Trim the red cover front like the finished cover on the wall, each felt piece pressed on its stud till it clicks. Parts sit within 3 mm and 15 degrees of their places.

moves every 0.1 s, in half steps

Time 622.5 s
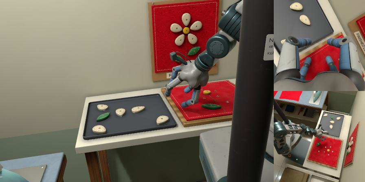C522 R530582449461576552586511549073t500454657i546500657m500546657r447500658e599480386

R389498503513512482500e391520531
R389500503509512479500
R390502505507512479500r502500500
R393500501505510478500
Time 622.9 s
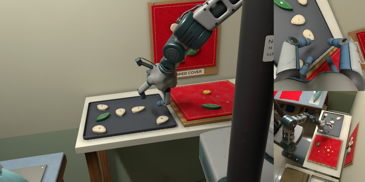C522 R507582450477578558590495542073t500453657i546500657m500546657r453500657e575485392

R393500499503510476500
R391502501501510476500
R391504499501508476500
R393504499502508474500
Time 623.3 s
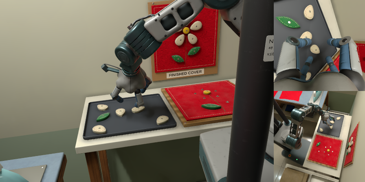C522 R485583450495580560591478536073t500453657i546500657m500546657r454500657e548495395

R391508499502508472500
R391514497500508474500
R402516495497508477500
R418516495497506481500
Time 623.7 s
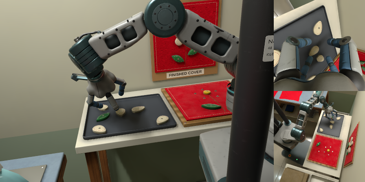C522 R466585450513581558588464531073t500453657i546500657m500546657r454500657e515508395

R438512495498504486500
R460508498499502492500
R480502499
hold
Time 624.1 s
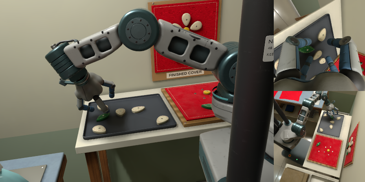C522 R457587449520580556585458530073t500453657i546500657m500546657r454500657e500514392

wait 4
R500500500
hold
hold
R506506497500500498500
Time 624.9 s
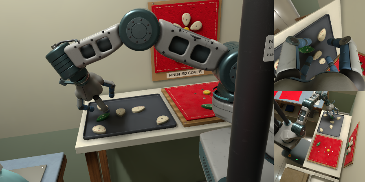C522 R457587449519580557585458530073t500453657i546500657m500546657r454500657e500514392

R513510496
R515516496
R512520498
R506524497
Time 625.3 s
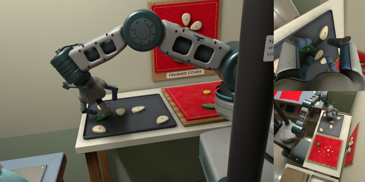C522 R460590448520580557585457530073t500453657i546500657m500546657r454500657e502515392

R502526498
R500526500
R502522500
R502516500
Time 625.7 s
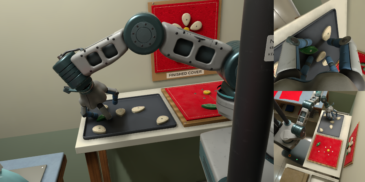C522 R460594448520580557586458530071t500456657i546500657m500546657r456500657e502517393

hold
R502514502t500497501r496500501
Rt500496501r495500502
Rt500495502r494500502
Rt500494502
Rt500502501i494500500m500494500r502500502
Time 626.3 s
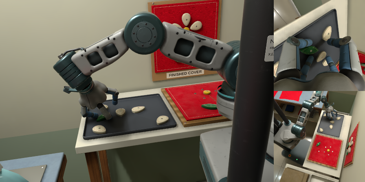C522 R459594448519580556586458530070t500457657i546500657m500546657r457500657e503517393

R503516505t500510501i488500500m500488500r510500501
R505516507i488500500
Rt500501500i496500499m500497499r502500500
Rt500499500i498500499m500499499r501500500
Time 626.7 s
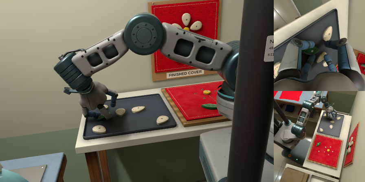C522 R460595448519580556586458531051t500466657i536500657m500536657r466500657e503517393

hold
R504506503
hold
R504504503
R504498503
R502492502
R502478502t500501500i499500500m500498500r502500499
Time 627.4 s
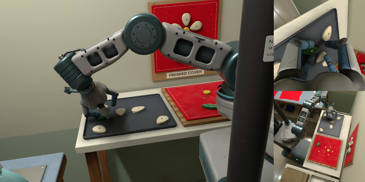C522 R460595449520580556585457530052t500465657i535500657m500536656r466500657e503517393

R504466501
R518460498500502500500
R536458499500504500500i499500500r502500500
R561464498500504500500
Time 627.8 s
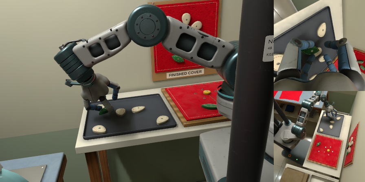C522 R464587449521580556586457529050t500465657i534500657m500534656r466500657e506511393

R579474497500504500500
R595486497500506500500
R602496496500508498500
R604500496500508498500
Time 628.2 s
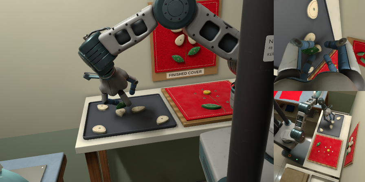C522 R483583448523580556587457526050t500465657i534500657m500534656r466500657e523503395

R604500496498506500500
R604500496498506500500e591476500
R604500496498508500500
R604500496498508500500
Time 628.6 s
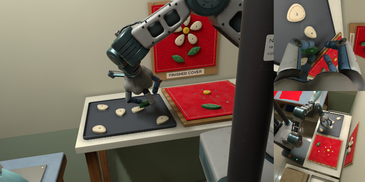C522 R502583447524580555588458523050t500465657i534500657m500534656r466500657e542497395

R604500496498506498500
R604500496500506498500
R604500496500508500500
R604500496498508500500
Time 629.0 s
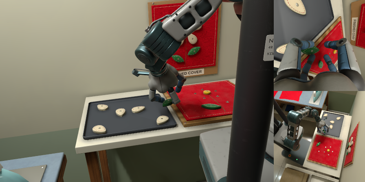C522 R527584446527580554589457518050t500465657i534500657m500534656r466500657e559491393

R604500496498508500500
R602500496500506500500
R602500496500506500500
R604502496498508498500e563472495
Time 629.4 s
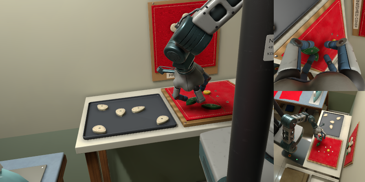C522 R549584445529580552590458514050t500465657i534500657m500534656r466500657e575485390

R602506496498508498500e557472500
R589506498500506500500e551478497
R577506497500506500500
R559504496
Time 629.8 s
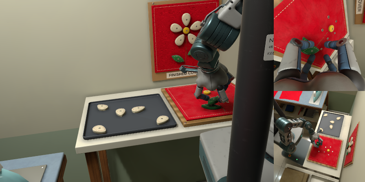C522 R567585445532580551590458510050t500465657i534500657m500534656r466500657e586480389

R536502499
R518500500
hold
hold
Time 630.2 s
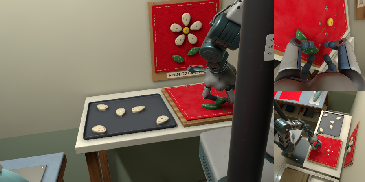C522 R574585444532580551590457510050t500465657i534500657m500534656r466500657e589480388

R498500500
hold
hold
R500500500
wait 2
R513502512500502500500
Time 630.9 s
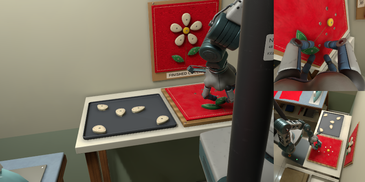C522 R574585444533580550590457509050t500465657i534500657m500534656r466500657e589480389

R527502526500504500500
R541506540500504500500
R546510545500504500500
R537512537
